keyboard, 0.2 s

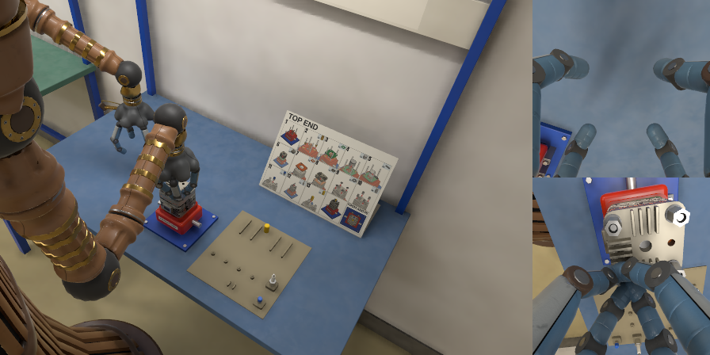R -186 924 856, 0 100 1, 100 0 7, 1, tips 0 -10 180, 8 -11 176, 6 10 179, -3 11 175. L -373 992 1160, 0 100 0, -63 0 78, 101, tips 0 60 179, 61 0 179, 0 -60 179, -60 0 179. Base. Camera 1108, 6 69 72, 100 -9 0

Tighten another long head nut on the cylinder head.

R> z2 thumb 0 -9 3 index 9 -2 4 middle 2 10 5 ring -8 2 4 L> x1
